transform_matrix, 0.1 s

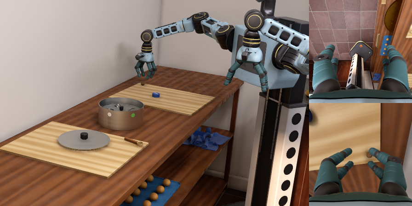R 263 -692 858, 0 1 -100, 45 -89 -1, 37, tips 18 -26 131, 19 27 131, -19 26 131, -19 -26 131. L 402 347 1107, -1 0 -100, 63 -78 0, 112, tips 19 66 131, 19 -66 131, -19 -66 131, -19 66 131. Base. Camera 1453 1629 1536, -45 -84 -30, -89 46 6
right matrix: 0.891 0.453 -0.004 0.263 0.453 -0.891 0.012 -0.692 0.002 -0.013 -1.000 0.858; gripper: 0.037; thumb: 0.018 -0.026 0.131; index: 0.019 0.027 0.131; middle: -0.019 0.026 0.131; ring: -0.019 -0.026 0.131
left matrix: 0.779 0.626 -0.006 0.402 0.626 -0.779 -0.002 0.347 -0.005 -0.002 -1.000 1.107; gripper: 0.112; thumb: 0.019 0.066 0.131; index: 0.019 -0.066 0.131; middle: -0.019 -0.066 0.131; ring: -0.019 0.066 0.131
base: 0.000 0.000 0.000

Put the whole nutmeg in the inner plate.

right matrix: 0.761 0.649 -0.004 0.247 0.649 -0.761 0.000 -0.734 -0.003 -0.003 -1.000 0.840
left matrix: 0.779 0.626 -0.006 0.402 0.626 -0.779 0.000 0.347 -0.005 -0.003 -1.000 1.107
